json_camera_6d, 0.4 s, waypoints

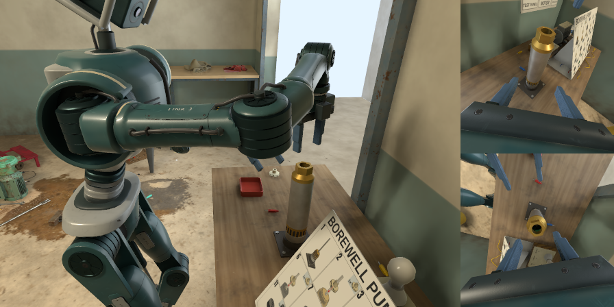R 194 -26 750, 2 88 47, 82 -28 50, 62. L 118 28 889, 49 79 -37, -81 25 -53, 75. Base. Camera 633, 1 -90 -44
{"right": {"position": [0.194, -0.026, 0.750], "rotation": [-0.571, -0.374, 0.731, 0.821, -0.279, 0.498], "gripper": 0.062}, "left": {"position": [0.118, 0.028, 0.889], "rotation": [0.329, -0.557, -0.762, -0.808, 0.251, -0.533], "gripper": 0.075}, "base": [0.000, 0.000, 0.000]}

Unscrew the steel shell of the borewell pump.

{"right": {"position": [0.194, -0.010, 0.761], "rotation": [-0.514, -0.379, 0.769, 0.858, -0.216, 0.466], "gripper": 0.062}, "left": {"position": [0.118, 0.027, 0.889], "rotation": [0.329, -0.558, -0.762, -0.808, 0.251, -0.533], "gripper": 0.075}, "base": [0.000, 0.000, 0.000]}
